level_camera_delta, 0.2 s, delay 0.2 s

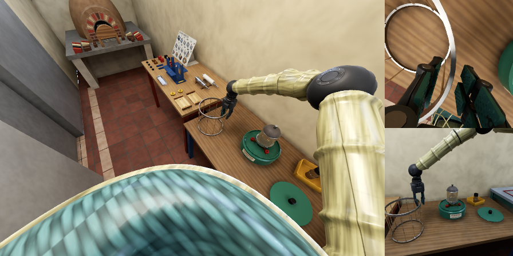R 247 694 656, 0 100 -1, 76 0 -65, 32. Base. Camera 1620, 0 80 61, 100 0 0

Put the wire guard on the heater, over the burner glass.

R500509499501500500500 B500500500
